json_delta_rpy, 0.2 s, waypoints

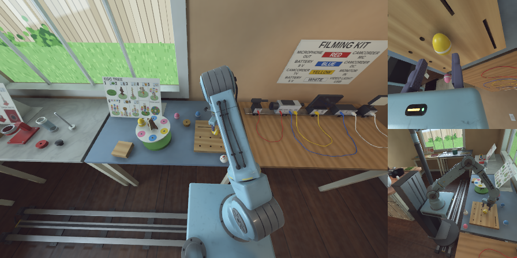R 576 51 103, -9 -14 -99, 87 -49 -1, 52. Base. Head 2 53. Camera 14 188 776, 61 2 -80, 4 -100 0

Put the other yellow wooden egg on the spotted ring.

{"arm": {"position": {"x": 1.1, "y": 0.5, "z": -3.5}, "rotation": {"roll": -5.0, "pitch": 2.8, "yaw": -0.2}}, "base": {"forward": 0.0, "left": 0.1, "turn_left": 0.0}, "head": {"pan": -0.1, "tilt": 0.0}}
